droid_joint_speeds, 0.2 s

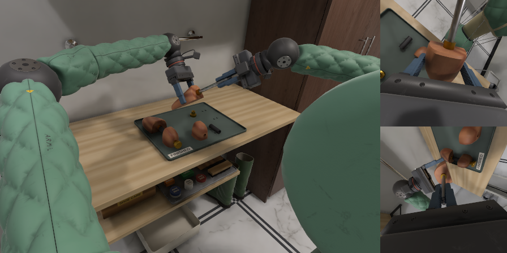R joints 115 68 -96 128 -91 45 138, 693 -205 268, 59 58 -56, -67 -4 -74, 11. L joints 106 12 -99 72 142 -98 100, 769 -126 185, -58 -17 -80, -55 80 23, 83. Torso joints 462. Base. Camera 58 206 546, 77 -37 -52, -41 -91 4

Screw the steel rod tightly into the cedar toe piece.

[0.00, 0.00, 0.00, 0.00, -0.02, 0.01, 0.03, 0.76, 0.00, 0.00, 0.00, 0.00, 0.00, 0.00, 0.00, 0.33, 0.000, 0.000, 0.000, 0.00]
